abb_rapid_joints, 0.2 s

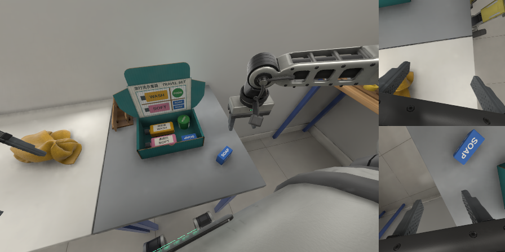R joints 104 77 -115 131 -100 83 -106, 322 -317 907, 2 -11 -99, 34 94 -10, 69. L joints 107 78 -103 125 -77 82 -73, 340 267 981, 0 -21 -98, -87 49 -10, 110. Torso joints 406. Base. Head -23 50. Camera 111 -29 1274, 59 -25 -77, -38 -92 0
T_ROB_R: MoveAbsJ [103.9,77.1,-115.5,130.5,-100.0,83.4,-106.3], vmax, fine, tool0;
T_ROB_R: g_MoveTo 69.2;
T_ROB_L: MoveAbsJ [106.5,77.6,-102.7,125.4,-76.7,82.1,-73.2], vmax, fine, tool0;
T_ROB_L: g_MoveTo 110.0;
Set_torso [406.4];
Set_base [0.0,0.0,0.0];
Set_head [-22.6,50.4];

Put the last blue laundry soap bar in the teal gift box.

T_ROB_R: MoveAbsJ [102.2,72.6,-114.8,129.1,-95.4,82.3,-117.2], vmax, fine, tool0;
T_ROB_R: g_MoveTo 76.2;
